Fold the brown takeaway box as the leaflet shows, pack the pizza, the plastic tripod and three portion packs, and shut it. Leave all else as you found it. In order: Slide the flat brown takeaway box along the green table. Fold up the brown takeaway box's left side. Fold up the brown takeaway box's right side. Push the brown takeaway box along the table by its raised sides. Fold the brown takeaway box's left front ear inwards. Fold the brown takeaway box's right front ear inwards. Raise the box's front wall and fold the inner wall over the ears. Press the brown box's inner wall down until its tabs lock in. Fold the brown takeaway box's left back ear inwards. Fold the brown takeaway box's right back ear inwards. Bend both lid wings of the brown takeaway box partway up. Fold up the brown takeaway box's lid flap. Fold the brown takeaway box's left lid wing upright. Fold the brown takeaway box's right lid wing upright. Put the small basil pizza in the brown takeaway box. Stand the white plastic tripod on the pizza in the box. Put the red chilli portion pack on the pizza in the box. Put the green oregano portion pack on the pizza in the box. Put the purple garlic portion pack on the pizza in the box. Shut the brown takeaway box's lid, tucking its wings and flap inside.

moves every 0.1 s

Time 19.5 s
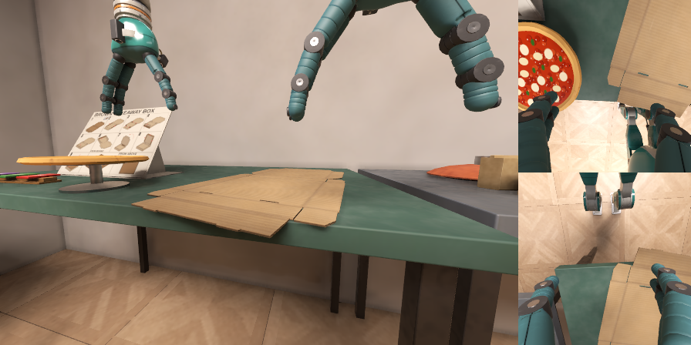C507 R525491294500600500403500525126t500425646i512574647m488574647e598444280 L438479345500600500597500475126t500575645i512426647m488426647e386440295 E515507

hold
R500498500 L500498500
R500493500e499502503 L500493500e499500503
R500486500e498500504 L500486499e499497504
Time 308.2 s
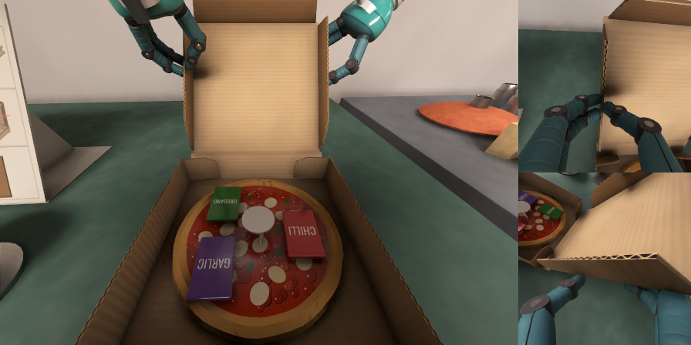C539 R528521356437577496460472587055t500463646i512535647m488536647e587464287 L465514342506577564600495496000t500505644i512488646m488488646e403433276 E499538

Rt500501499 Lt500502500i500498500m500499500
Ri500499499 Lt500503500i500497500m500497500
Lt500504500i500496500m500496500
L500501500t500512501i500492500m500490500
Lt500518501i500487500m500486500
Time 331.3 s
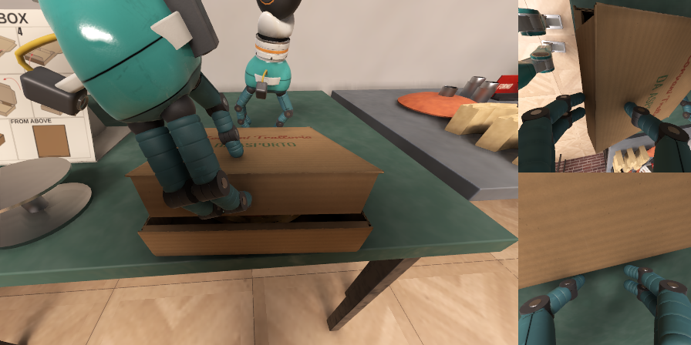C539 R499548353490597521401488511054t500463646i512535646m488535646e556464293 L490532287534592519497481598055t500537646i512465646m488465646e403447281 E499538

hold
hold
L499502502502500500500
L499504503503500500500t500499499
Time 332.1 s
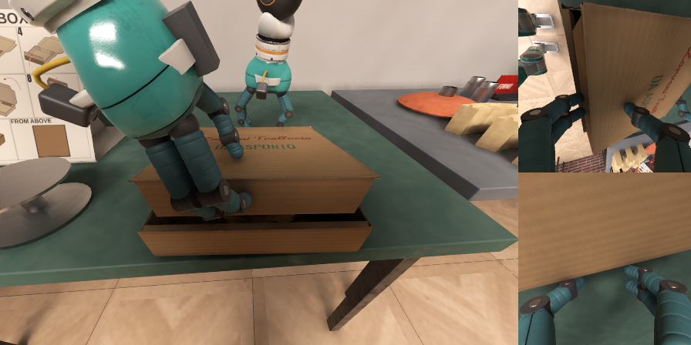C539 R499549353490597521401488512054t500463646i512535646m488535646e556464293 L490534289534591524497475597055t500536645i512464646m488465646e403450281 E499538

L500503505
L500503505501500500500
R500500500 L500504503502500500500
L500506500503500500500i500503500
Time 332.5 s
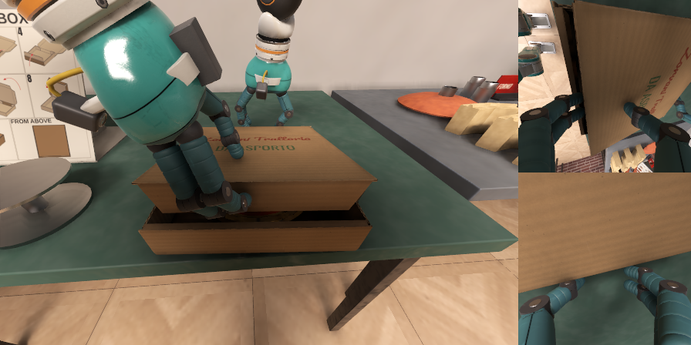C539 R499548353490597521401488512054t500463646i512535646m488535646e556464293 L490535291534590526497473596055t500536645i512463646m488465646e403451281 E499538

L500507499
L500508499502500500500
L500508499503500500500i500504500
Rt500501499 L500507499503500500500
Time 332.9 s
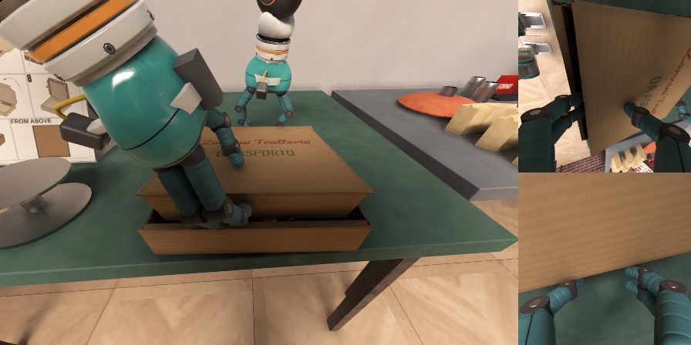C539 R499548353490597521401488512054t500463646i512535646m488535646e556464293 L490539290534589530497470595055t500536645i512464647m488465646e403455282 E499538

hold
L500501500
hold
Li500504500
L500500500500500501500
L501501498498499503500e509493503
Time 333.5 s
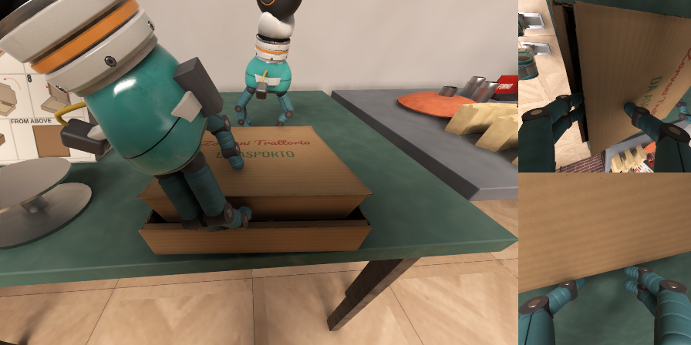C539 R499548353490597521401488512053t500464645i512535646m488535646e556464293 L490539290533589530497469595055t500536645i512465647m488465646e403456283 E499538

L501501496496499505500
L501501495495498506500t500500501
L501502495495498507500
L501501495494499507500
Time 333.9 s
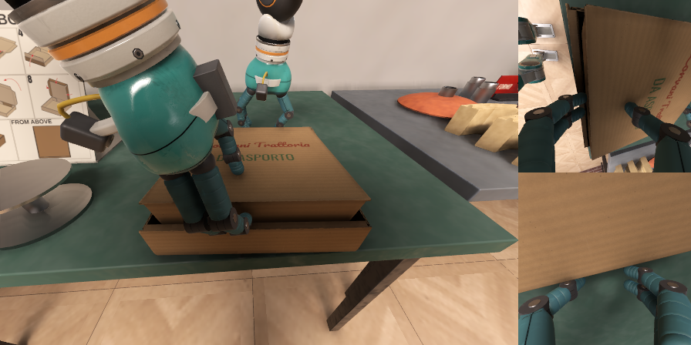C539 R499549353490597521401488512053t500464645i512535646m488535646e556465293 L490540288526593526497474597054t500537645i512468647m488465646e410453285 E499538

L501501497492499506500i500498500
L501501498491498506500t500498500i500497500
L501501499492499507500i500497500
L502501500492500506500
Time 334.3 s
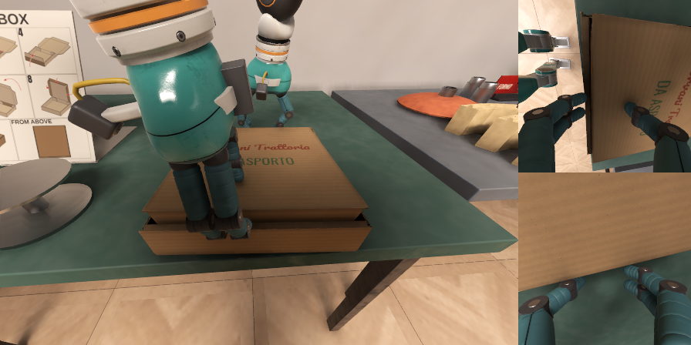C539 R499549353490597521401488512053t500464645i512535646m488535646e556465293 L490541286514598514497486599054t500537646i512467647m488465646e415451286 E499538

L502502501492499505500t500499499i500498500
L501502502492499506500
L500502503492500506500
L500502505494500504500
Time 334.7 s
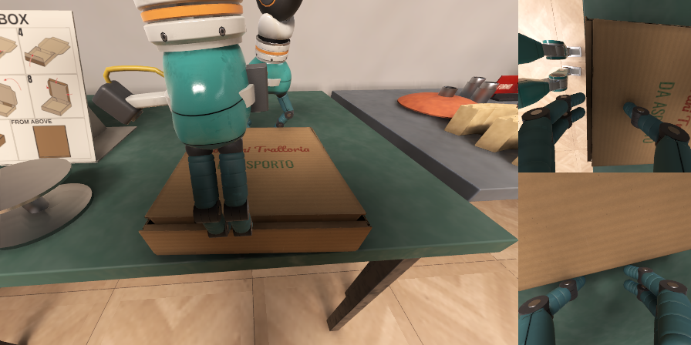C539 R499549353490597521401488512053t500464645i512535646m488535646e556465293 L490541287506600502497499600054t500535645i512465646m488465646e420451288 E499538

L500503507497500503500e508499502
L500503507498500503500
L501502507498500503500t500501500
L501503507499500502500
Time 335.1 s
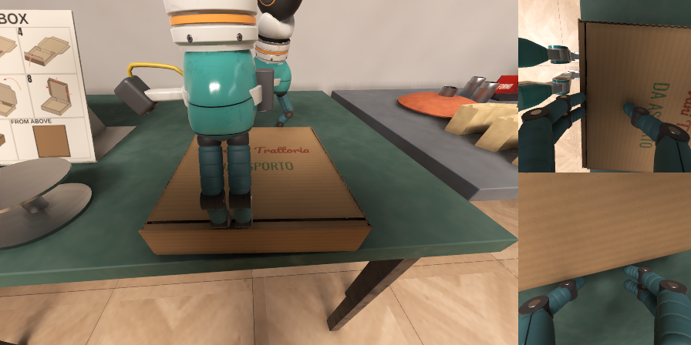C539 R499549353490597521401488512053t500464645i512535646m488535646e556464293 L490542289501600497497503600054t500535645i512465646m488465646e423451289 E499538

L500505506
L499505505501500501500t500501501
L499504505
L500503504501500500500t500501501
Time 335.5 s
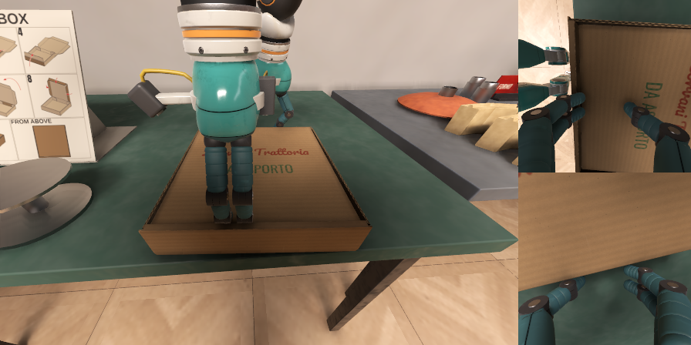C539 R499549353490597521401488512053t500464645i512535646m488535646e556464293 L490544292499600498497502600054t500536645i512465646m488465646e424452289 E499538

hold
Lt500503500
hold
R500498501 L500500500
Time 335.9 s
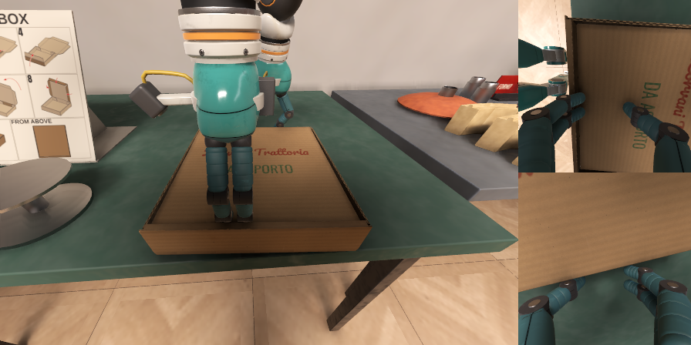C539 R499549353490597521401488512053t500464645i512535646m488535646e556464293 L490544293500600499497501600053t500535645i512465646m488465646e424452289 E499538

R500486503 L502495497503501500500
R500474506 L503489494506502500500t500503501
R500468506 L505490488507502500500t500500501
R502470504 L507495484508500500500t500499500
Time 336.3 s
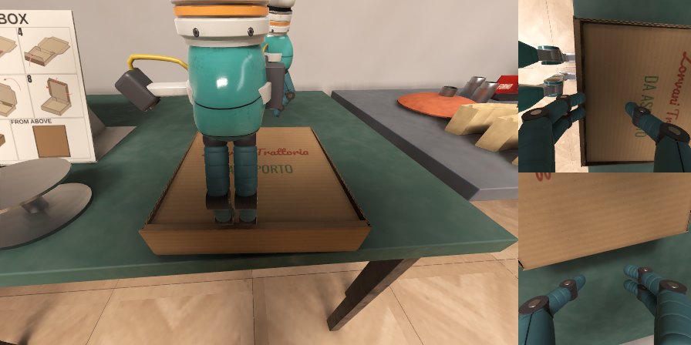C539 R499537355490597521401488512053t500464645i512535646m488535646e557460293 L492541289500600508499492600056t500538646i512465646m488465646e426449289 E499538

R515478494e519480498 L507498482509500500500
R531485483e537476495 L506499484509500500500
R538488478 L506503488508500500500
R538488477 L506508493508500500500
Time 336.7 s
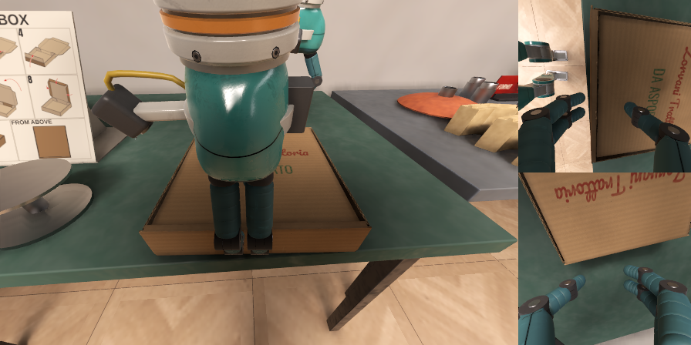C539 R512531348490597521401488512053t500464645i512535646m488535646e570451291 L495541284500598521499479598055t500536646i512465646m488465646e432447289 E499538

R538489477 L505512496508500500500
R538488478 L504511497507500500500
R537488478e537484482 L502506498504500500500
R537488477e536484479
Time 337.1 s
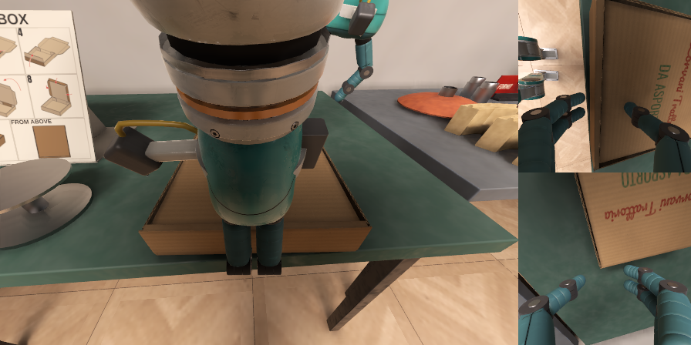C539 R529525338490597521401487512053t500464645i512535646m488535646e589444283 L496545283500596529499471596055t500536646i512465646m488465646e438450290 E499538

R537488477e535487477 L500500500
R537488478
R538489478
R535490480
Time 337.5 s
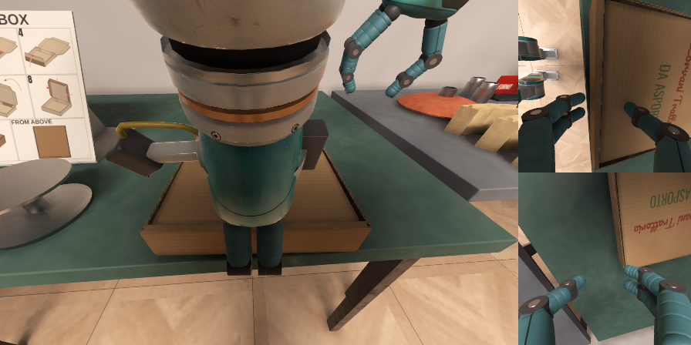C539 R546520328490597521401487512053t500464645i512535646m488535646e605439272 L496545283500596529499471596055t500536646i512465646m488465646e438450290 E499538

R521493487
R507498496
hold
R499500501
